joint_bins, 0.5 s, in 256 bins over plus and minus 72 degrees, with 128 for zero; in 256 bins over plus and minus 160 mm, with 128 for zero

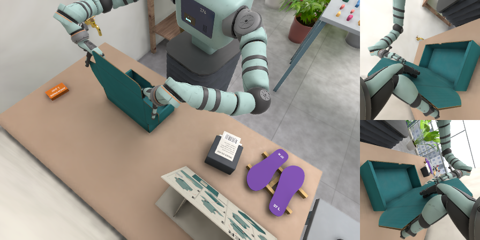R joints 65 48 -34 85 129 -97 -45, 551 -135 1005, 30 14 -94, -35 94 3, 81, tips 13 -11 103, 18 88 105, 4 89 105. L joints 65 58 -42 95 127 -82 -41, 532 148 1005, 32 -10 -94, 21 98 -3, 81, tips 12 10 103, 18 -89 104, 4 -90 106. Torso joints 236. Base. Camera 785 511 1645, -41 -32 -86, -69 72 6

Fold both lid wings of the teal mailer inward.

114 135 135 156 100 157 160 255 128 128 128 128 128 128 128 128 128 119 138 130 154 94 159 168 255 128 128 128 128 128 128 128 128 127 127 128 128 128
